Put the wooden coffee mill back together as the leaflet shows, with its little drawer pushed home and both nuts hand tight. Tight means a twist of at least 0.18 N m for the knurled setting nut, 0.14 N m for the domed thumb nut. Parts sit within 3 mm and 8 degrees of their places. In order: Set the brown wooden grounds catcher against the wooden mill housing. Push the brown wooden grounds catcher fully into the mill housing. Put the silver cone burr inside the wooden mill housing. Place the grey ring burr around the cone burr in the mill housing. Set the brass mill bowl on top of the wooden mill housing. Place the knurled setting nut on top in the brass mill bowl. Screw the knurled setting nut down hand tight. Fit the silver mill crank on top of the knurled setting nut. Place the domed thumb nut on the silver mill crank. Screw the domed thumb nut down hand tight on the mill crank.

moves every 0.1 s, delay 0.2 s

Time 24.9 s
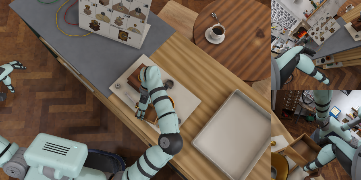C572 R514733299510598485457491410074t513497605i517586605m503582606e535685258 L388675314500600500481500402081t513510603i518411604m503410605e332681276

R518499508500532500500
R517499512500532499500
R516499514500533499500
R516499515500533500500
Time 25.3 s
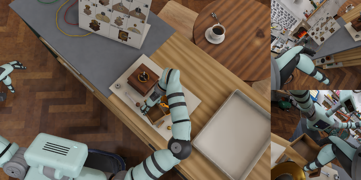C572 R522733303501598480415490448074t513497605i517586605m503583606e545694254 L389675314500600500481500402081t513510603i518411604m503410605e332681276

R515499516500532500500
R514499518500532500500
R513498519500533500500
R512498520500533500500
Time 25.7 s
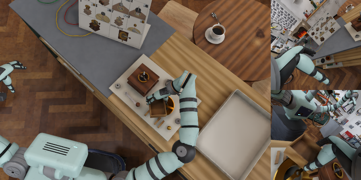C572 R529734311491598481401490496074t513497605i517586605m503583606e550699251 L389675314500600500481500402081t513510603i518411604m503410605e332681276

R512498521500532500500
R510498518501527499500
R508499513501520499500
R503499507501511500500
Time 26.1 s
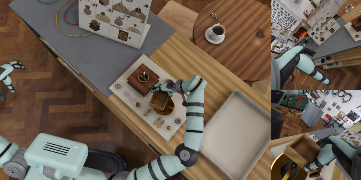C572 R534733320483598485408490539074t513497605i517586605m503583606e553701248 L389675314500600500481500402081t513510603i518411604m503410605e332681276

hold
R499498499
R499498499500500499500
Rt500533499i500485503m501489500
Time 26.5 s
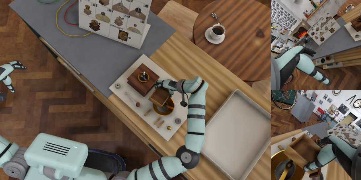C572 R536734324481598490417490556074t513497605i517585605m503583606e554702246 L389675314500600500481500402081t513510603i518411604m503410605e332681276

hold
B501499500
B506494500
B516483500
